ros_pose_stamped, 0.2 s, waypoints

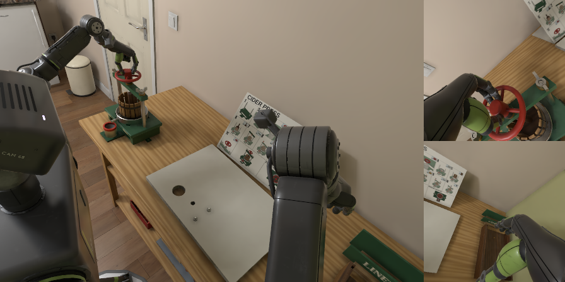R 487 -219 463, 0 0 -100, 100 0 0, 96, tips 15 -12 123, 21 106 124, 4 106 125, -13 107 122, -28 104 102. L 331 668 308, 0 2 -100, -98 -20 -1, 24, tips 14 -27 124, 25 -65 126, 6 -66 126, -10 -43 56, -22 -42 51. Base. Camera 172 -366 856, 39 63 -67, 90 -42 12
right_pose: {position: {x: 0.4873, y: -0.2189, z: 0.4632}, orientation: {x: -0.707, y: -0.707, z: 0.001, w: 0.001}}
right_gripper: {position: 0.0960}
right_thumb: {thumb_x: 0.0150, thumb_y: -0.0120, thumb_z: 0.1231}
right_index: {index_x: 0.0211, index_y: 0.1056, index_z: 0.1242}
right_middle: {middle_x: 0.0040, middle_y: 0.1063, middle_z: 0.1253}
right_ring: {ring_x: -0.0125, ring_y: 0.1067, ring_z: 0.1216}
right_little: {little_x: -0.0281, little_y: 0.1044, little_z: 0.1022}
left_pose: {position: {x: 0.3314, y: 0.6680, z: 0.3077}, orientation: {x: -0.774, y: 0.633, z: 0.004, w: 0.008}}
left_gripper: {position: 0.0237}
left_thumb: {thumb_x: 0.0143, thumb_y: -0.0270, thumb_z: 0.1240}
left_index: {index_x: 0.0245, index_y: -0.0653, index_z: 0.1257}
left_middle: {middle_x: 0.0058, middle_y: -0.0661, middle_z: 0.1256}
left_ring: {ring_x: -0.0103, ring_y: -0.0433, ring_z: 0.0560}
left_little: {little_x: -0.0220, little_y: -0.0417, little_z: 0.0510}
base: {forward: 0.0000, left: 0.0000, turn_left: 0.000}

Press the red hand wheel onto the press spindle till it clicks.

right_pose: {position: {x: 0.4871, y: -0.2190, z: 0.4632}, orientation: {x: -0.707, y: -0.707, z: 0.001, w: 0.001}}
left_pose: {position: {x: 0.3312, y: 0.6676, z: 0.3083}, orientation: {x: -0.774, y: 0.633, z: 0.004, w: 0.007}}
left_gripper: {position: 0.0275}
left_thumb: {thumb_x: 0.0143, thumb_y: -0.0244, thumb_z: 0.1241}
left_index: {index_x: 0.0245, index_y: -0.0684, index_z: 0.1257}
left_middle: {middle_x: 0.0058, middle_y: -0.0691, middle_z: 0.1257}
left_ring: {ring_x: -0.0108, ring_y: -0.0437, ring_z: 0.0555}
left_little: {little_x: -0.0215, little_y: -0.0415, little_z: 0.0512}
base: {forward: 0.0001, left: 0.0000, turn_left: 0.000}
